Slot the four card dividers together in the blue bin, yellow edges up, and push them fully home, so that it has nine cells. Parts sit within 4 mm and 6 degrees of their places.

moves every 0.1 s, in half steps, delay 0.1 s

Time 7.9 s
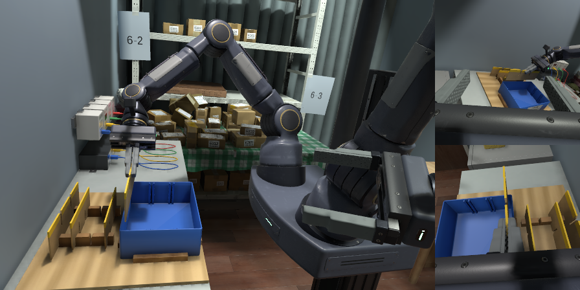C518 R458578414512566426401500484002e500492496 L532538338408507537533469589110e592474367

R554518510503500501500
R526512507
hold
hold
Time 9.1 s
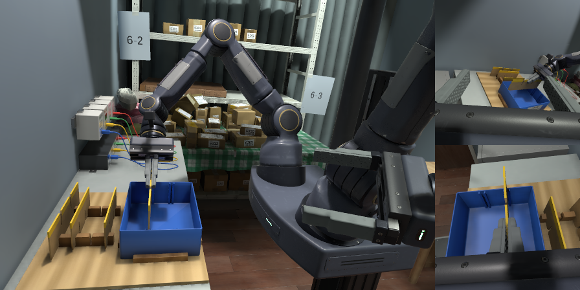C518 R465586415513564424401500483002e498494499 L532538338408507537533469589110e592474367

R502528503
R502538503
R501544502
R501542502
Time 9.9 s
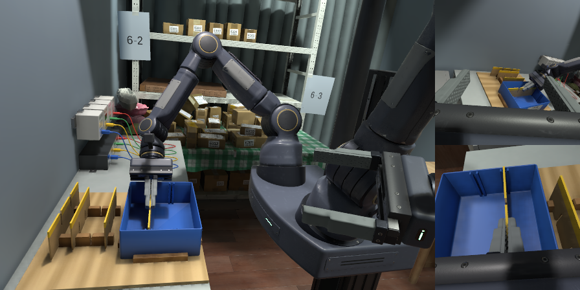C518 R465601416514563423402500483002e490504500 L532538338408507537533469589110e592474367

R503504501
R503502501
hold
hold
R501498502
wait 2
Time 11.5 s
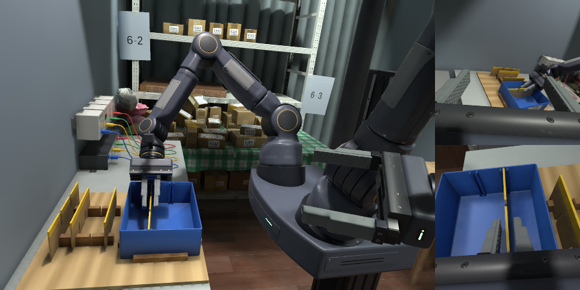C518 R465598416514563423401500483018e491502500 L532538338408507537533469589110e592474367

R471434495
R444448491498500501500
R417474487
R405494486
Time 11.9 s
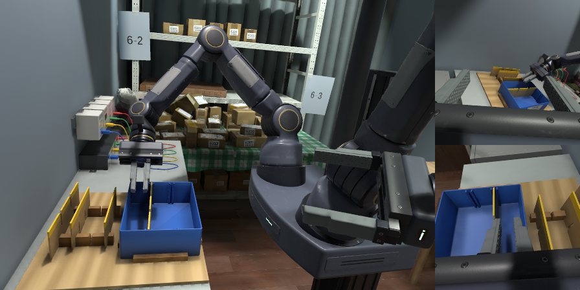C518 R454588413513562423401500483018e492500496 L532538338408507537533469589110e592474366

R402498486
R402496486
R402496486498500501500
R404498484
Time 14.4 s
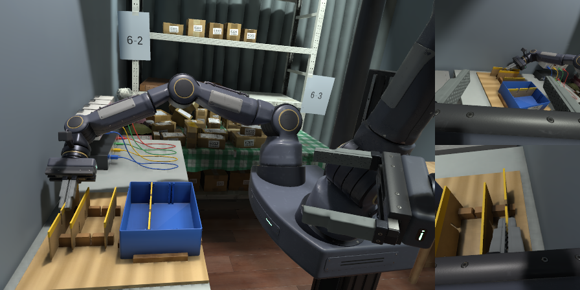C518 R416601407513562422401500483002e476535479 L532538338408507537533469589110e592474367

R501486502
R501466502
R503442501
R504424502
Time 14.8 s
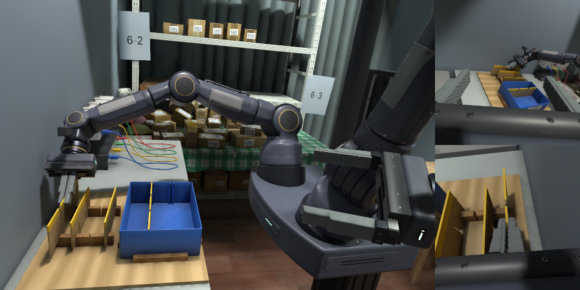C518 R416594407513562422401500483002e477531479 L532538338408507537533469589110e592474367

R515416505
R533424507
R559442509
R584472514
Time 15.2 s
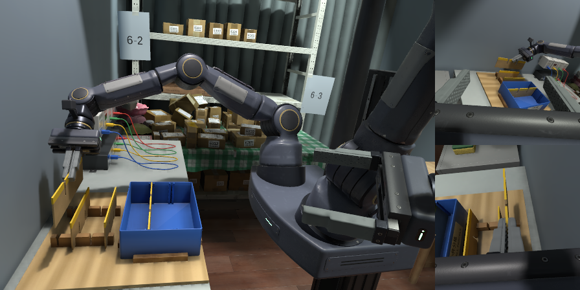C518 R423579408513562422401500483002e482515483 L532538338408507537533469589110e592474367

R599490519503500501500
R601496519
R600498518503498498500
R600500518503498498500
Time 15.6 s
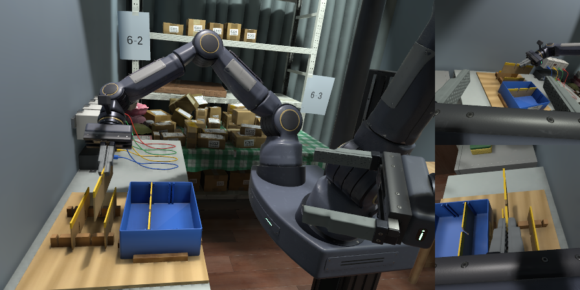C518 R444577412513563423401500483002e493499492 L532538338408507537533469589110e592474367

R599500516503498501500
R603500518
R603500518503500501500
R599500516
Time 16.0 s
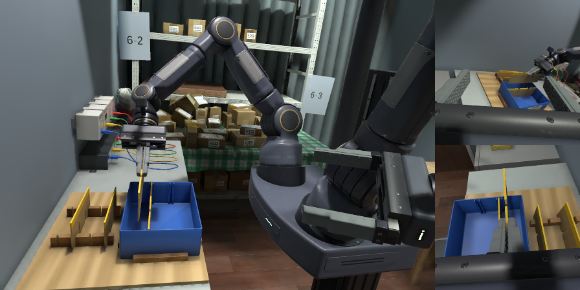C518 R465577416512564425401499483002e504489499 L532538338408507537533469589110e592474366

R585506513502498499500
R564514513502498499500
R534516509
R517508503
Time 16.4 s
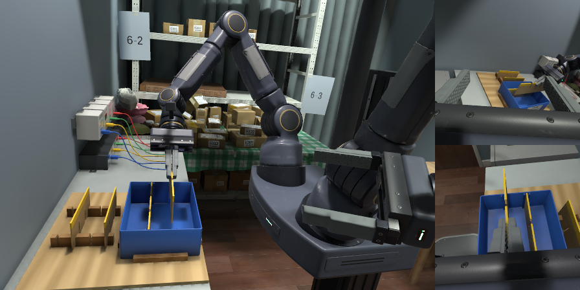C518 R479580418513565425401500483002e509486503 L532538338408507537533469589110e592474366

hold
hold
hold
R502506499
R502512499
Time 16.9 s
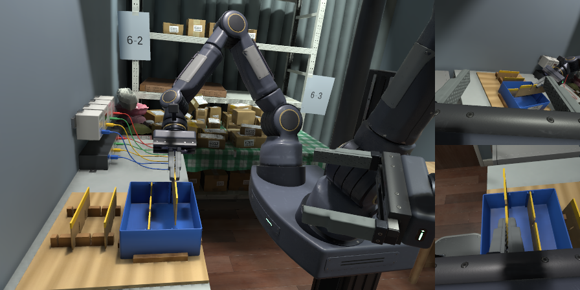C518 R480580418513565425402500483002e508486503 L532538338408507537533469589110e592474366

R502512496
R502510496
R503512501497500499500
R501512504494500499500
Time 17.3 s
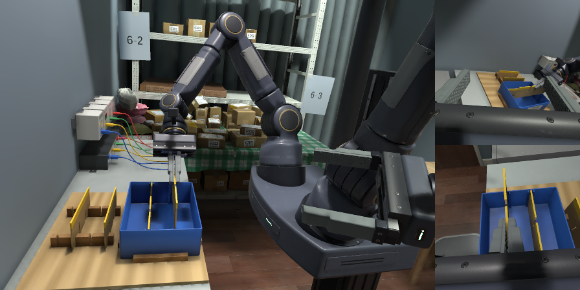C518 R480583417513565425402500482002e506488502 L532538338408507537533469589110e592474367

R500514507493500500500
R502518506494500499500
R502530503
R501538502
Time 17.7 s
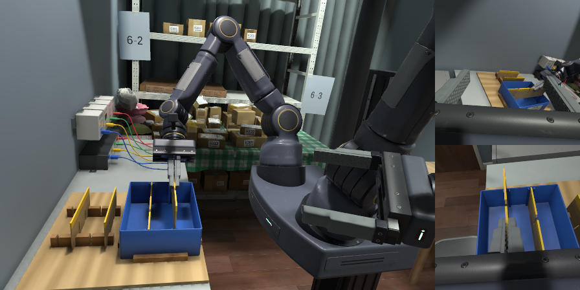C518 R480586418514562423402500482002e503491504 L532538338408507537533469589110e592474366

R501542502
R503542501
R501536502
R502528503
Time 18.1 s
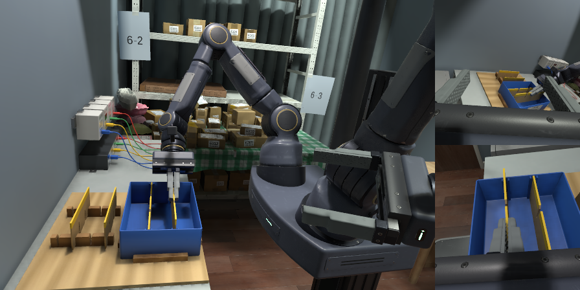C518 R480597418514562423402500482002e495499504 L532538338408507537533469589110e592474366

R502518503
R501512502
hold
hold
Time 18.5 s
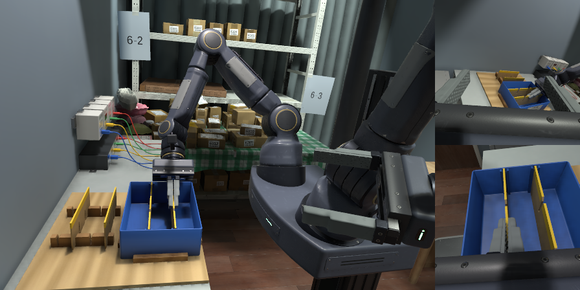C518 R480600418514562423402500483002e493501505 L532538338408507537533469589110e592474367

hold
R503500501500500500516
hold
hold
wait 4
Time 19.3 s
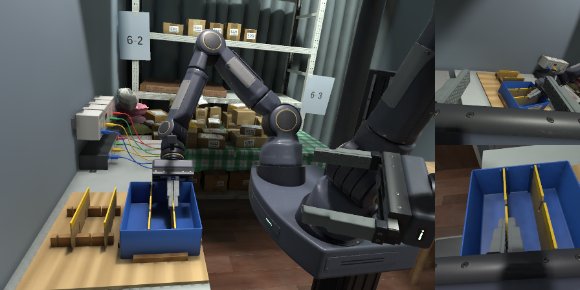C518 R480601418514562423402500483009e493501505 L532538338408507537533469589110e592474366

hold
R501492502
R501470502
R494448499
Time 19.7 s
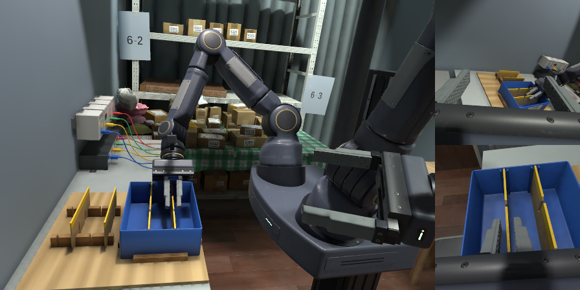C518 R480599418514562423402501483018e493501505 L532538338408507537533469589110e592474367

R473438496
R447444492
R419466486
R402490483
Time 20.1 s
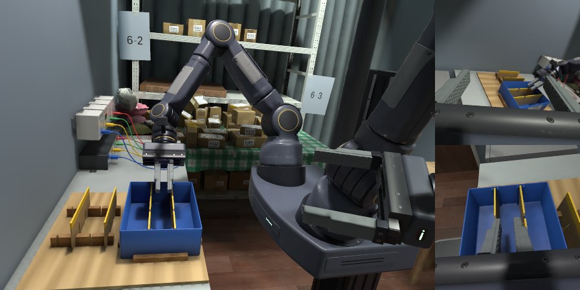C518 R468587416514562423402500482018e498495500 L532538338408507537533469589110e592474366

R396500484
R396500484
R395500483501500502500
R398500483
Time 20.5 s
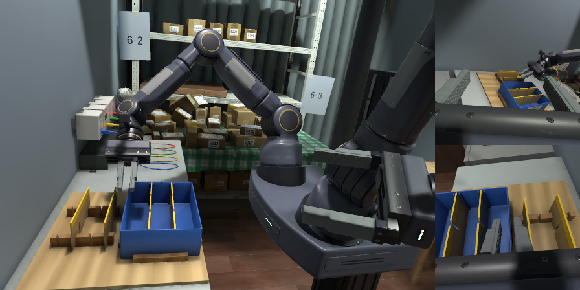C518 R448587412515562423402501482018e491501494 L532538338408507537533469589110e592474367

R399500485
R406506485
R437522489
R468530495
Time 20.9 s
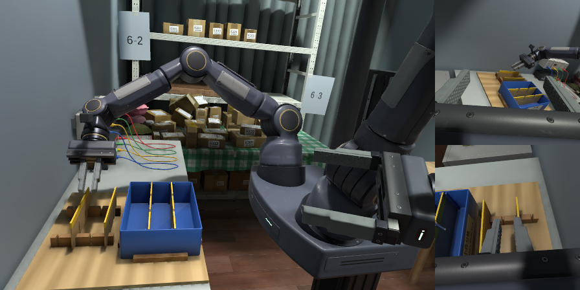C518 R428589408515562423402501482018e483515485 L532538338408507537533469589110e592474367

R488518500
hold
hold
hold
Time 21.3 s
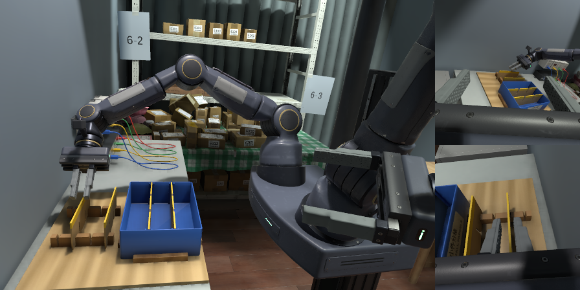C518 R425593408514562423402500482018e480521483 L532538338408507537533469589110e592474367

R500514500
R500530500
R501538502
R499534503
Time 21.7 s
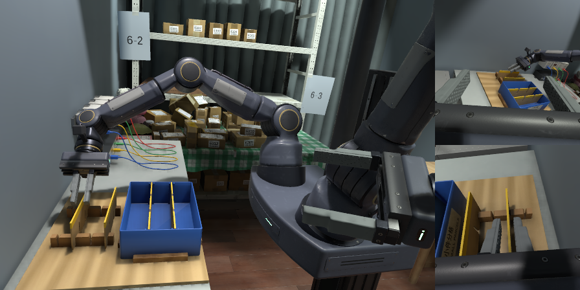C518 R425597408514562423402500482018e479523482 L532538338408507537533469589110e592474367

R501522502
hold
hold
hold
R501498502500500500482
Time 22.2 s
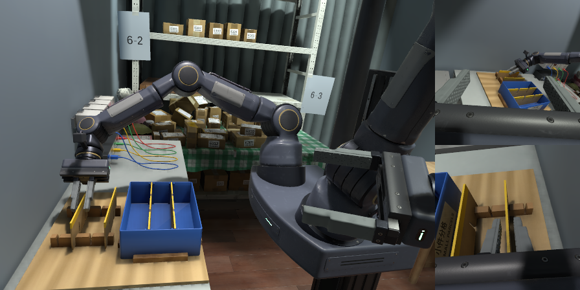C518 R425601408514562423402500482018e478526482 L532538338408507537533469589110e592474367

hold
hold
hold
hold
hold
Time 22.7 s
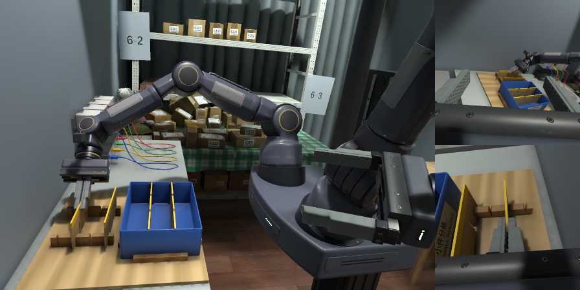C518 R425601408514562423402500482002e478526482 L532538338408507537533469589110e592474367

R502494503
R502474503
R503448501
R503420501
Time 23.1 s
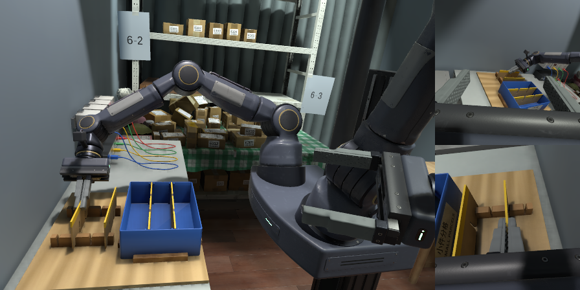C518 R425598408514562423402500482002e479522483 L532538338408507537533469589110e592474367

R507410503500502500500
R513426506500508500500
R522450507500514500500
R524468511502524499500
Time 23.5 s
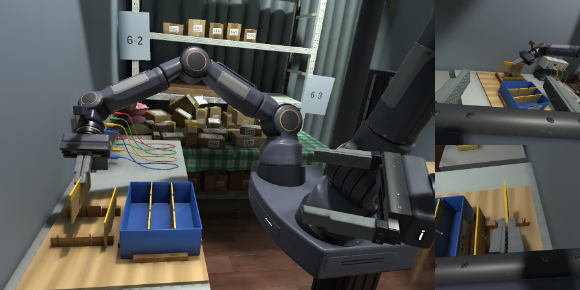C518 R426583408512562423401500485002e483513484 L532538338408507537533469589110e592474367

R524482511502532499500
R527492511502536499500
R532496512502538499500
R534496516502538499500
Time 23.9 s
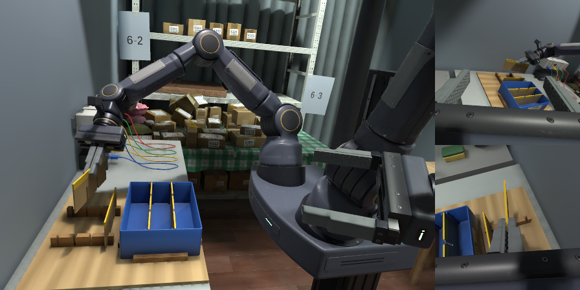C518 R432578410492563423401501511002e494498491 L532538338408507537533469589110e592474367

R537498516502538499500
R537498516502536499500
R534500516502536499500
R534500516502538499500
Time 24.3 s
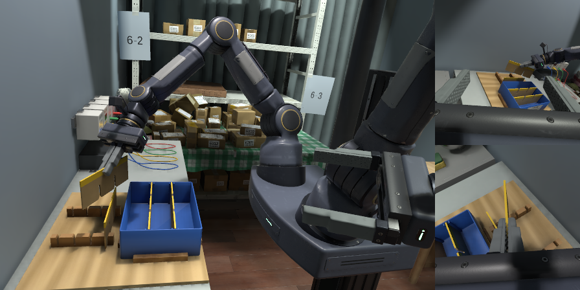C518 R438578413474564428406501535002e501491494 L532538338408507537533469589110e592474367

R535500520502538499500
R535500520502538499500
R535500520502536499500
R538500521502538499500
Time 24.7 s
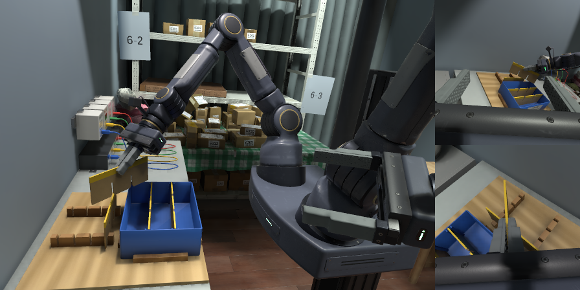C518 R447578417453566441422502563002e504490506 L532538338408507537533469589110e592474366

R536496519503538501500
R536496519503538501500
R539498520502538499500
R538498521500536500500
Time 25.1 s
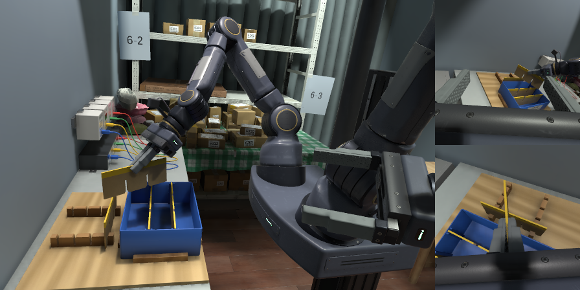C518 R455578422439567457443501582002e505490506 L532538338408507537533469589110e592474366

R539498520502538499500
R540502521502538499500
R542506520502536499500
R533510517502532499500
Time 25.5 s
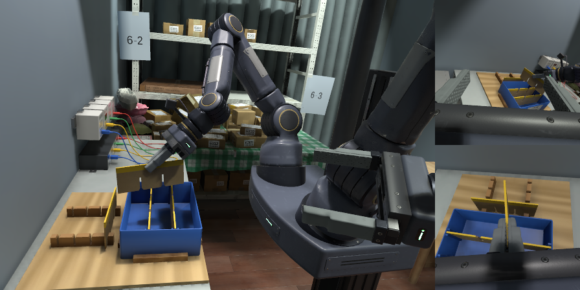C518 R463578426430567476468501595002e505488499 L532538338408507537533469589110e592474367

R523514513502524499500
R511510509503514501500
R505504504
hold
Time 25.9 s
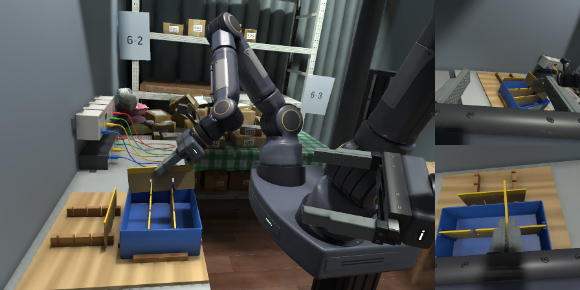C518 R467581428427568487482500598002e503489494 L532538338408507537533469589110e592474367

hold
R501508502
R498514501
R497514499498500501500
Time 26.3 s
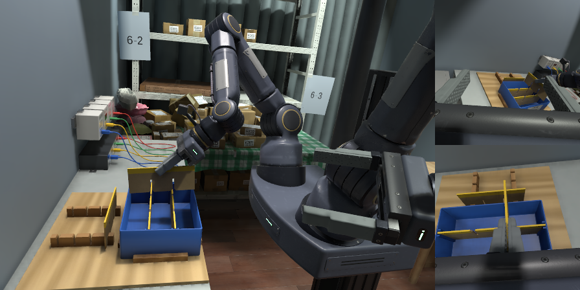C518 R467582428427568488483499598002e502490493 L532538338408507537533469589110e592474366

R496510501
R499510503499500506500
R504512502498500508500
R507516503498500508500
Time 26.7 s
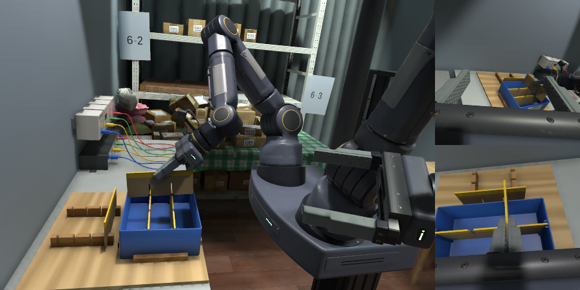C518 R466585428425565487483500598002e499492491 L532538338408507537533469589110e592474366

R507520503500500507500
R506528501
R504536502498500501500e470532484
R502542503
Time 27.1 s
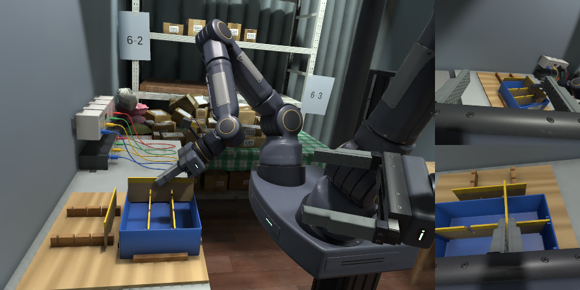C518 R467589428423562487483499598002e496496487 L532538338408507537533469589110e592474367

R501544502
R501536502
R503526501
R504520502
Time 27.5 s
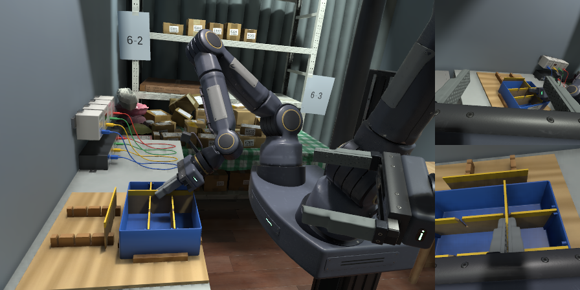C518 R467599428423562486483500598002e489504482 L532538338408507537533469589110e592474366

R502514503
R501506502
hold
hold
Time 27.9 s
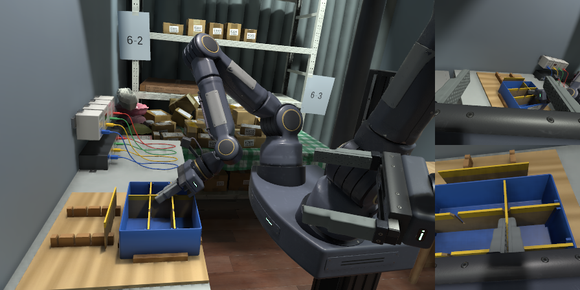C518 R467601428423562486483500599002e488506482 L532538338408507537533469589110e591474366

R501498502
hold
hold
hold
R501500502500500500516
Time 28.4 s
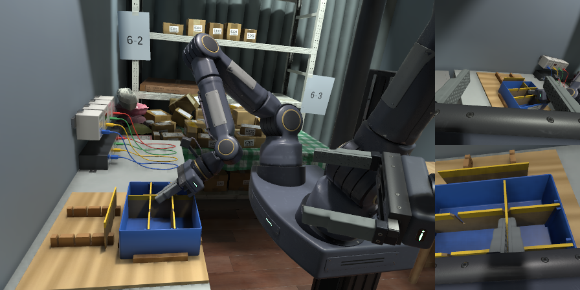C518 R467601428423562486483500599002e488506482 L532538338408507537533469589110e592474366

hold
hold
R501498502
R501488502
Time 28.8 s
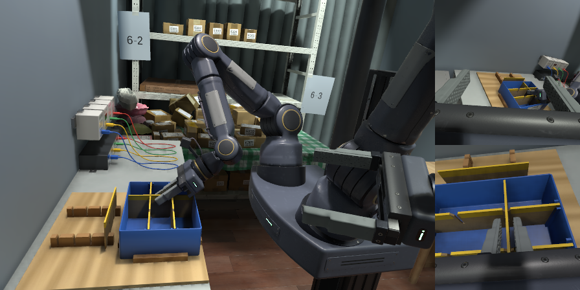C518 R467601428423562487483500599018e488506482 L532538338408507537533469589110e592474366

R501468502
R500452500500498500500
R494444499500496500500
R489452495500490500500
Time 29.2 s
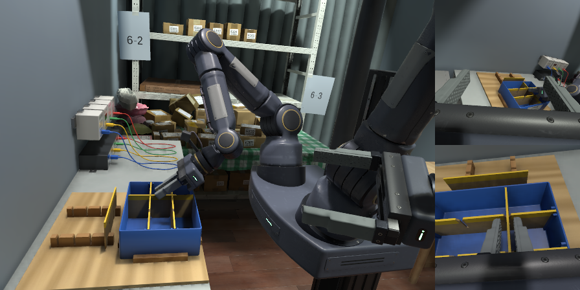C518 R467594428423562486482500598018e494498486 L532538338408507537533469589110e592474366

R485468491500478500500
R484484487500466500500
R481494486500462500500
R481498486500462500500
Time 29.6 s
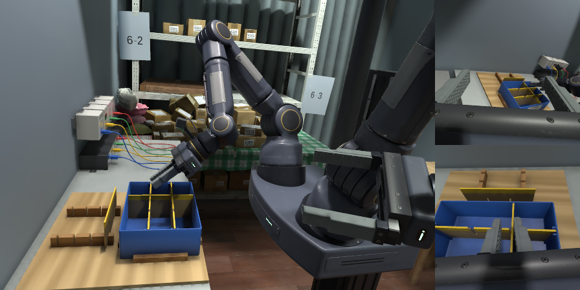C518 R464588426426562475467500595018e497495494 L532538338408507537533469589110e591474366

R480498487500464500500
R480496487500464500500
R480498484498464501500
R481498486498464501500
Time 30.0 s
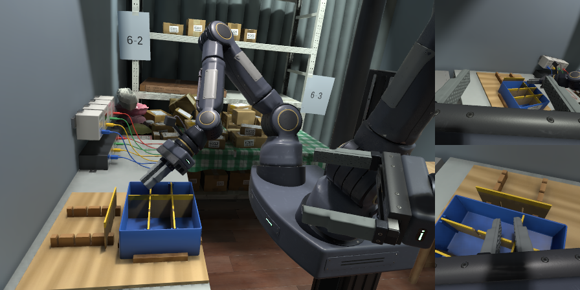C518 R459588422436563456443499582018e498495503 L532538338408507537533469589110e591474366

R481498486499462498500
R481498486499462498500
R482498488500464500500
R482498488500464500500
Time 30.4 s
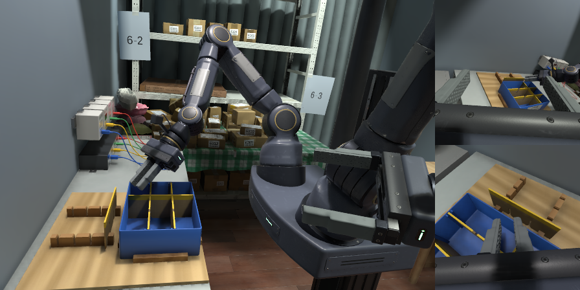C518 R455588419451563439422500563018e498498510 L532538338408507537533469589110e592474366

R482498488500464500500
R482498488500464500500
R482498488500464500500
R482498488500464500500
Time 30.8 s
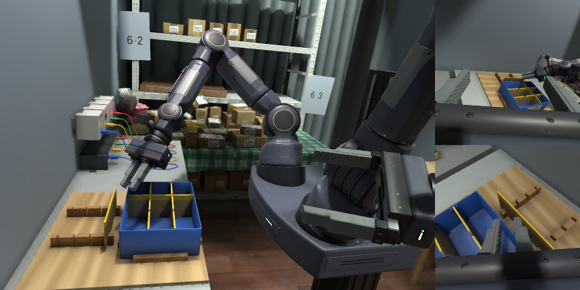C518 R450588415471563428407500537018e494503513 L532538338408507537533469589110e592474366

R483498489500462500500
R485498491500464500500
R485500491499466498500
R485502491499464498500
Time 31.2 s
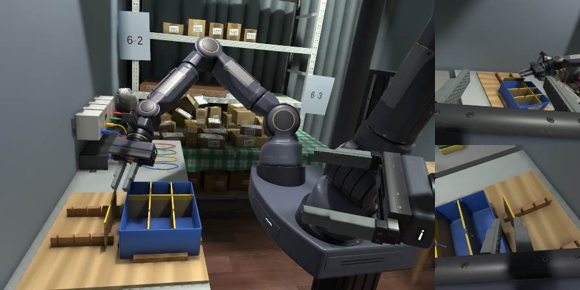C518 R446588413489563423401499513018e490508512 L532538338408507537533469589110e592474366

R487504492500464500500
R491510494500468500500
R492522496500480500500
R493526497500490500500
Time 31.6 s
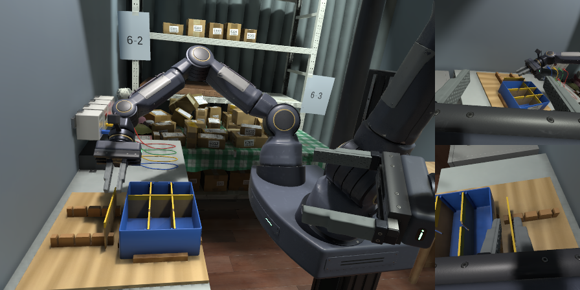C518 R443590411512563423401500485018e483518506 L532538338408507537533469589110e592474367

R497514499
hold
hold
R501514502e494516506
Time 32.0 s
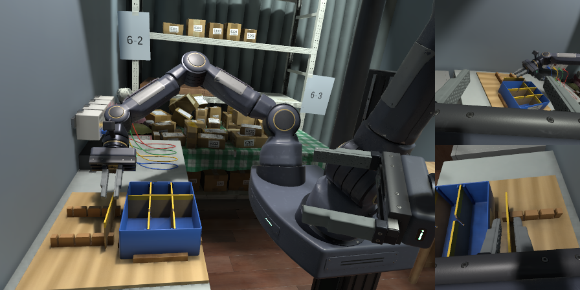C518 R442593411514563424402500482018e482519506 L532538338408507537533469589110e592474367

R501530502
R501538502
R503534501
R504520502
